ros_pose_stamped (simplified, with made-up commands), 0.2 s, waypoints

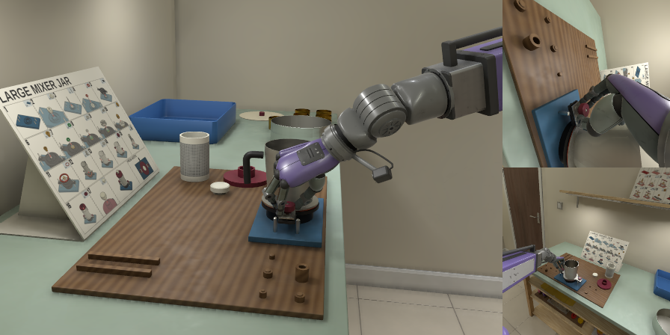R 666 93 77, 17 -48 -86, 94 35 -1, 22, tips 14 30 121, 24 66 123, 6 66 122, -8 28 65, -17 31 57. Base. Camera 707 933 406, 3 -95 -30, -100 -4 2
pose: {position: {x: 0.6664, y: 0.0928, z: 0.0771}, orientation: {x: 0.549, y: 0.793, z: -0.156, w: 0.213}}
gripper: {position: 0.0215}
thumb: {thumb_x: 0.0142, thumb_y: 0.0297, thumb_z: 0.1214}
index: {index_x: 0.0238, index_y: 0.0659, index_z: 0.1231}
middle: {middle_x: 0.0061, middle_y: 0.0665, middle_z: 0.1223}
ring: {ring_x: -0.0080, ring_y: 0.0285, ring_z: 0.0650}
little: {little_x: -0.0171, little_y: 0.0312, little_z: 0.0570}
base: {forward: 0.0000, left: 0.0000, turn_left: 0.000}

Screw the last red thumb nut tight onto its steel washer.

pose: {position: {x: 0.6684, y: 0.0926, z: 0.0783}, orientation: {x: 0.716, y: 0.645, z: -0.200, w: 0.176}}
gripper: {position: 0.0062}
thumb: {thumb_x: 0.0152, thumb_y: 0.0447, thumb_z: 0.1173}
index: {index_x: 0.0228, index_y: 0.0569, index_z: 0.1211}
middle: {middle_x: 0.0061, middle_y: 0.0595, middle_z: 0.1203}
ring: {ring_x: -0.0080, ring_y: 0.0285, ring_z: 0.0625}
little: {little_x: -0.0160, little_y: 0.0313, little_z: 0.0577}
base: {forward: 0.0000, left: -0.0001, turn_left: 0.000}
